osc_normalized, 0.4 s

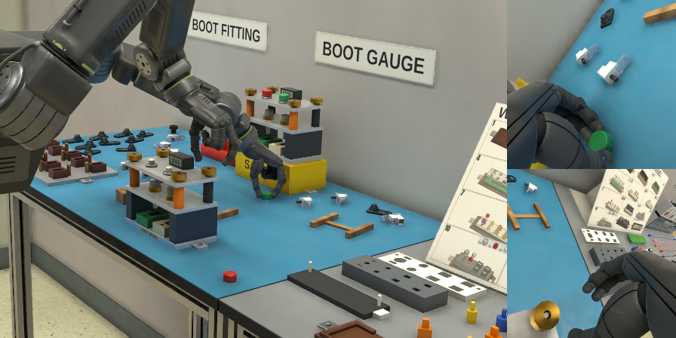R 444 -94 168, 0 0 -100, 67 -75 0, 38, tips 12 14 104, 20 65 105, 6 65 106, -8 34 55, -19 34 49. L 699 96 15, 0 0 -100, -94 35 0, 18, tips 13 -23 105, 20 -53 105, 5 -52 105, -8 -34 55, -18 -33 50. Base. Camera -308 -1332 549, 54 80 -27, 83 -55 4

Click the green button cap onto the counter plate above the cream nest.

[-0.055, -0.163, -0.066, 0.005, -0.002, 0.832, 0.04, 0.000, 0.000, 0.000, 0.000, 0.000, 0.000, 0.000, 0.000, 0.000, 0.000, 0.000, 0.000, 0.005, -0.009, 0.006, -0.140, -0.059, 0.272, -0.002, 0.002, -0.015, 0.99, 0.000, -0.041, -0.012, -0.001, 0.015, -0.001, -0.006, 0.020, -0.004, 0.000, 0.000, -0.024, 0.009, 0.000, -0.019, 0.000, 0.000, 0.000]
